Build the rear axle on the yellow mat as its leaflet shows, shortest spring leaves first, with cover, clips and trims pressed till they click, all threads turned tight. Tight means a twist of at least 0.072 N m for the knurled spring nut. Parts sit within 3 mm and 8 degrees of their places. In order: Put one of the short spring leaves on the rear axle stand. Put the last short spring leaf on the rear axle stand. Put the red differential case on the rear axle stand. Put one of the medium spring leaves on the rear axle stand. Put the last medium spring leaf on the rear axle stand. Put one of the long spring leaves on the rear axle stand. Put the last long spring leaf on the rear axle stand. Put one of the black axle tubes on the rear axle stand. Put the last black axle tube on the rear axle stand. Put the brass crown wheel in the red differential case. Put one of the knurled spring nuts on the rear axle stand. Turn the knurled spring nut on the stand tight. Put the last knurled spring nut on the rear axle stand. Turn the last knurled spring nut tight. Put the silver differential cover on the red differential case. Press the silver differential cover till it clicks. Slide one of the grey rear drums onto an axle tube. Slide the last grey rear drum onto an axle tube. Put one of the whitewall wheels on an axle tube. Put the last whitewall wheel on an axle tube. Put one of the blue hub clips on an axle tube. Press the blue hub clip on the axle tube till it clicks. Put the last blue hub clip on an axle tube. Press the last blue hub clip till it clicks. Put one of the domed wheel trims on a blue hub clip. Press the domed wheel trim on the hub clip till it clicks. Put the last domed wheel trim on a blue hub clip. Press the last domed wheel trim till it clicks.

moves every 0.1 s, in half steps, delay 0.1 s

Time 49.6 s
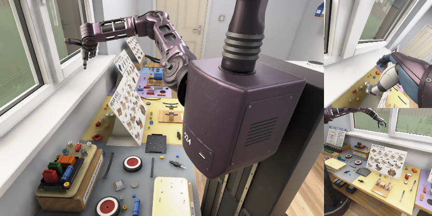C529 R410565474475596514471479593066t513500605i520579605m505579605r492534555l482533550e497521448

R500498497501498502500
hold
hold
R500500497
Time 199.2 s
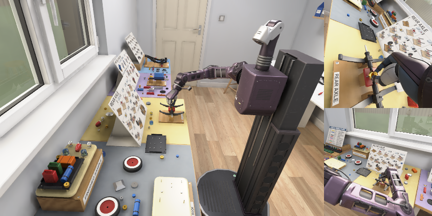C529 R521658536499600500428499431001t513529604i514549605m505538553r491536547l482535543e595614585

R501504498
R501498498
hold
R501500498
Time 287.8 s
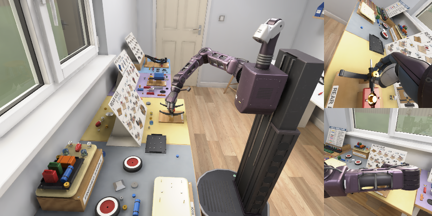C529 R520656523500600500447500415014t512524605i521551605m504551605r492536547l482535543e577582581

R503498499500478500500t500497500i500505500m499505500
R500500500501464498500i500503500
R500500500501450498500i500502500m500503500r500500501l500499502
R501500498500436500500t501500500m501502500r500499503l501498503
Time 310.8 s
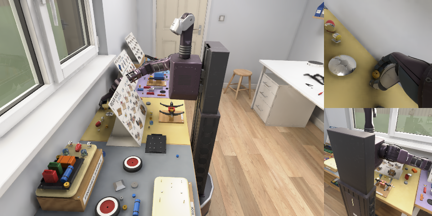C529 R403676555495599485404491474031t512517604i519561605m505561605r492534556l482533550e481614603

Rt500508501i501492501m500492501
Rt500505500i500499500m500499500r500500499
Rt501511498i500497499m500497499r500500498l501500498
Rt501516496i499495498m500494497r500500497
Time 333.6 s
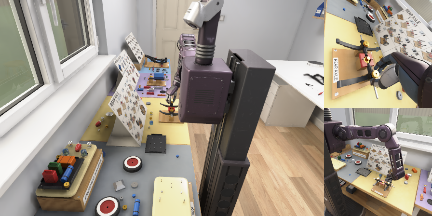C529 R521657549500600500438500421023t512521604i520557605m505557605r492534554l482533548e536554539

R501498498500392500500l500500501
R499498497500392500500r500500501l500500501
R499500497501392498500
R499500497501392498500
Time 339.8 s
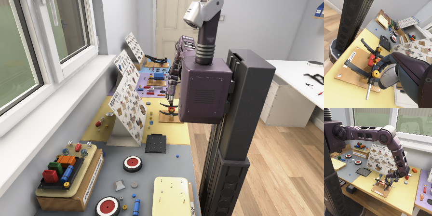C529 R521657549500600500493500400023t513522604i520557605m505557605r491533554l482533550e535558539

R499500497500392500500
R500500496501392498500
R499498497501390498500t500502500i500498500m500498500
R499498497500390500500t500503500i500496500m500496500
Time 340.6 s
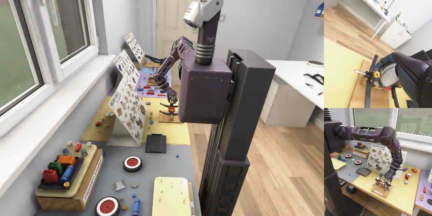C529 R521657549500600500595500467016t513525604i520553605m505554605r491534555l482533550e533559540

R499500497500574500500t501507498i500497499m500497498r500500497l501500498
R501500498500598500500t501508498i500497499
R502500496500604500500t501508498i499497499m500495499l501500498
R499498497500602500500t501509497i499497499m500495498r500500498l501500498
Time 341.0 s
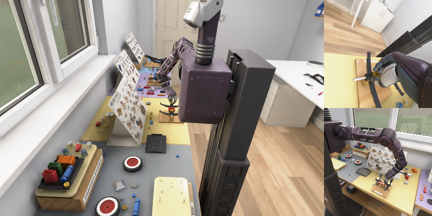C529 R521657549500600500557500418014t513526604i520552605m505554604r492534553l483533548e534560540

R499498497500602500500t501510497i499496499m500495498r500500498
R499498497502602501500t501511497i499495499m500493498r500500498l500500498
R497498497502600501500r500500498l500500498
R496498498501602503500r500500498
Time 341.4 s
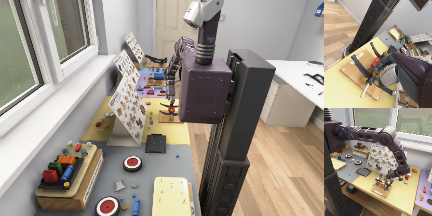C529 R521657549501600501486501401013t513527604i519552605m505553605r492534550l482533546e535557539

R496498498499602502500
R498498499499602502500r500501498l500501499
R496500498502602501500
R496498500502602501500
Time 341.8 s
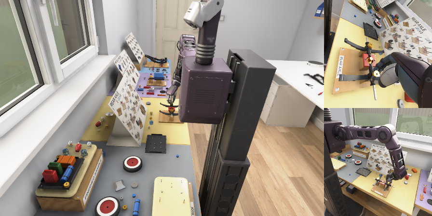C529 R521657549500600500422500437013t514527604i519552605m506553605r492534548l482534544e538552539

R496498500502602501500
R497498501501600503500t499511497r500501499l500501499
R497498501499596502500
R497500501500590500500
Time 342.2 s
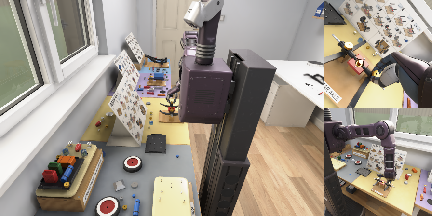C529 R521657549500600500400500505013t514526604i520552605m505552605r492535547l482535543e542548538

R497500501501582498500e505492498
R497498501502578501500
R498498504502580501500
R498500504502584501500
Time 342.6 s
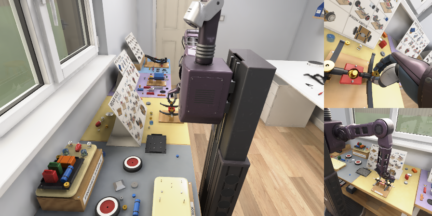C529 R521657549500600500420500559013t514526604i519552605m505552605r492535547l482535543e543547537

R499500502500588500500
R499500502501560498500t498512496i500496498m499497498r499501500
R499500502501526498500
hold
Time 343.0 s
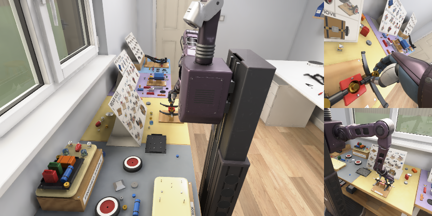C529 R521657549501600500452501588013t513526604i520551605m505552604r491536547l482535543e541548538

hold
R500500500500500500500
hold
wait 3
R499498502501500503500t500505499i499498500m500498500
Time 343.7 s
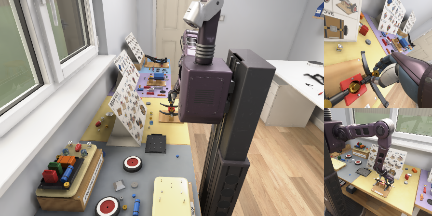C529 R521657549501600499452501588013t513526604i520552605m504552604r491536547l482535543e541548538

R501498503503500503500t500499500i500501500m500501500
R501498503503498503500t500498500i500502500m500502500
R499498502502490501500t499498500i500503500m500503500
R497500501500460500500
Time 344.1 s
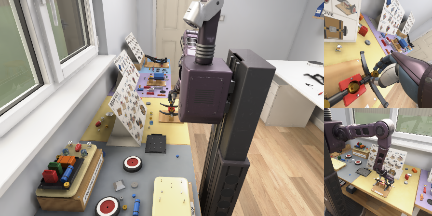C529 R521657549500600501450499587018t514523604i520554605m505554604r491536547l482535543e542548538

R496500500500430500500i500501500
R498498499500418500500
R501498498500420500500
R501500498500424500500t500501499
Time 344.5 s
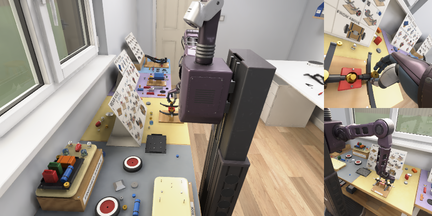C529 R521656549499600501413499549020t513522605i520555605m505555605r491536547l482535543e543547537

R499500497500426500500
R499500497501422498500
R499500497501416498500t500499500r500499501l500500501
R500500496500408500500i500501500m500501500r500498502l500499502
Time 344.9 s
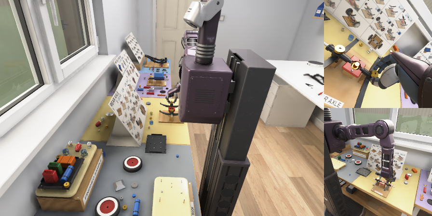C529 R521657550499600501400499494020t513523604i520555605m505555605r491536547l482535543e542549538

R500500496500398500500r500498503l501498503
R500498496501396498500i500501500r500499505l500499502
R500500496501394498500t500499500i500501500m501501500
R499500497501396498500t500499501r500500503l500500501
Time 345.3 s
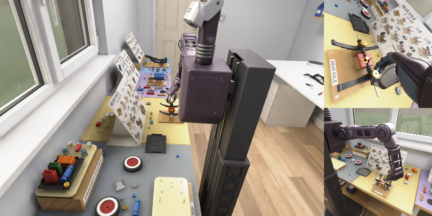C529 R521657549499600501431500427021t513522604i520556605m505556605r491534552l481533546e538553539

R501500498501394498500
R501498498501394498500r500500502l501500501
R502498496501396498500l500500501
R501498498501396498500l500500501
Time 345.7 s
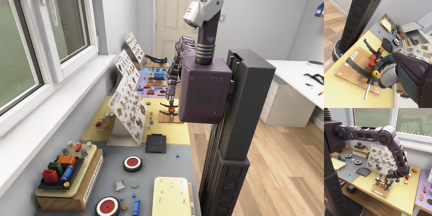C529 R521657549499600501502501400023t513521605i520557605m505557605r491534554l482533547e535558539

R499500497501396498500t500505500i500497501m500496501r500500501l500499503
R499500497501396498500
R497498497501402498500i500496500m500496500l501500502
R497498497501440498500t500504499i499499499m500499499
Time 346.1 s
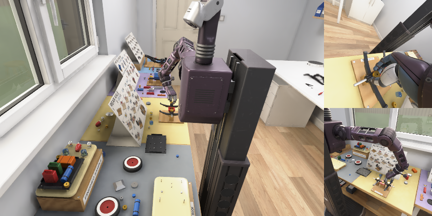C529 R521657549499600500569501428016t513525605i520554606m505554606r491534555l482532550e534560540

R499500497500486500500t500508497i499498499m500497498r500500498l501501498
R501500498500542500500t500510496i499497498m500496497
R501498498500582500500r500500497
R502498496499602502500t501511497i499495499m499494498l500500498
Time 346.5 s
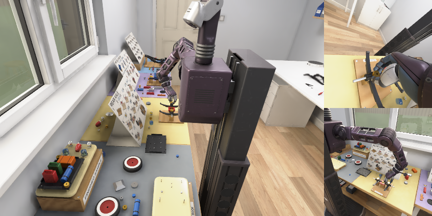C529 R521657549500600500552500415014t513527604i520553604m506554604r491534553l482533548e534560540

R502498496499604502500t501512497r500500498
R499498497500606500500r500500498l500500498
R499498497500606500500r500500498
R497498497501606503500r500500498l500501498
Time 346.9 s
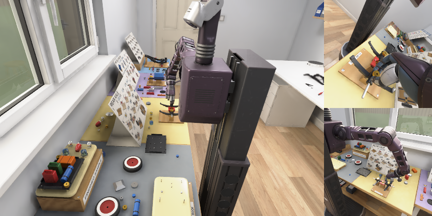C529 R522657549500600500478500402013t513527604i519553605m505554605r491534551l482533546e536557539

R496498498501604503500
R496498498499606502500i500495498r500501498l500501498
R496498500499606502500
R496498500499604502500
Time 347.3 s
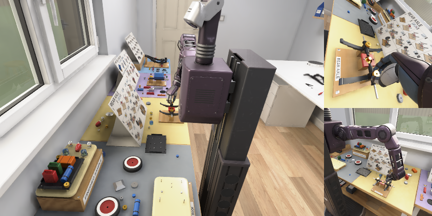C529 R522657549499600500416500445013t513527604i520553605m505553605r492534549l482535544e539552539

R496498500500602500500r500501498l500501499
R496498500500596500500
R496498500502588501500
R497498501501580503500
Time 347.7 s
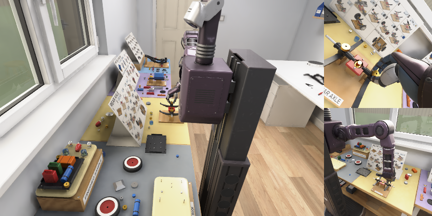C529 R521657549500600500401500512013t514527604i521553605m505553605r492535547l481536543e543548537

R497498503501576503500
R497498503500574500500
R497498503500576500500t498512496r500501500
R497498503502582501500
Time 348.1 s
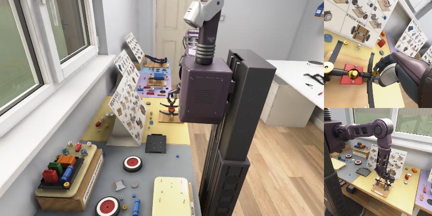C529 R521657549499600500423500563013t514527604i521553605m505552605r492535547l481536543e544547537

R497498503502580501500
R498498504503552499500
R498498504503520499500
hold
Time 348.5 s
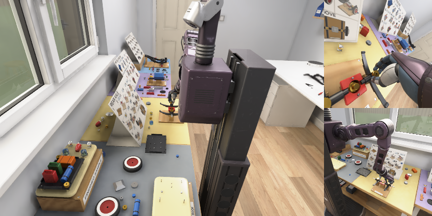C529 R521657549500600500452500588013t513527604i520552604m505553605r492536547l481536543e543548538

hold
R501500498500500500500
hold
hold
hold
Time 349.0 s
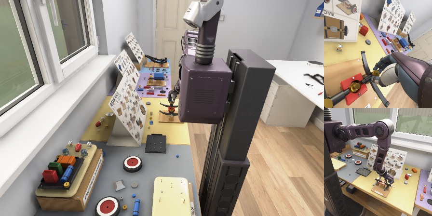C529 R521657548500600499453501588013t512528604i521553605m505554605r492536547l481536543e543548538

R501498498500500500500
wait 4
R498498504502500501500t500505498i499497499m500497499
R499498508504500502500t500499500i500501500m500501500
R499498508504496502500t500498500i500503500m500503500
R498498506502488501500t500498500i500504500m500504500
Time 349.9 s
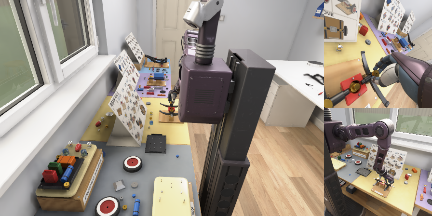C529 R521657549500600500453500588016t513526604i521554605m505554605r492536547l481536543e543548538

R497498503502460501500i500502500m500502500
R497498501502430501500i500499500
R498498499501418498500i500499500
R498500499501420498500t499502499
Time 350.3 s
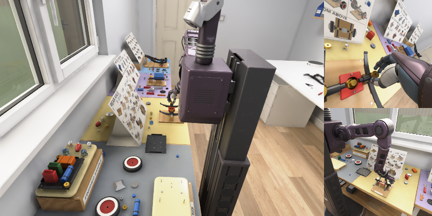C529 R521657549499600501425499567021t513523604i521556605m505557605r492536547l481536543e544547537

R498500499500424500500
R499500497500426500500t499502499
R499498497500422500500
R499498497500416500500t499502500
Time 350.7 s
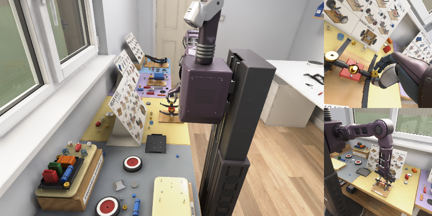C529 R521657549499600501401499516019t512524604i521556605m505557605r492536547l481536543e544548537

R499500497501408498500
R497500497501400498500t500501500
R499500497499396497500
R500500496499396497500t501500500
